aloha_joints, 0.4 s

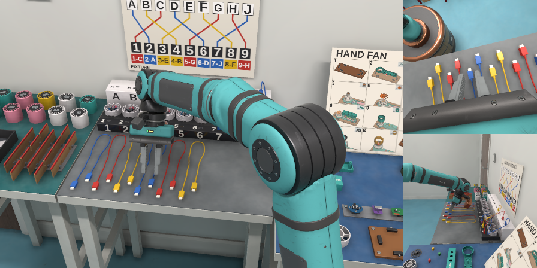R joints -1 16 95 17 92 35, 718 77 847, -37 28 -88, 60 80 0, 24. Base. Camera -111 387 1607, 70 -39 -59, -49 -87 0
[-0.019, 0.279, 1.650, 0.293, 1.600, 0.616, 0.22, 0.000, 0.000, 0.000]

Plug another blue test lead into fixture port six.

[-0.018, 0.291, 1.683, 0.294, 1.555, 0.601, 0.22, 0.000, 0.000, 0.000]
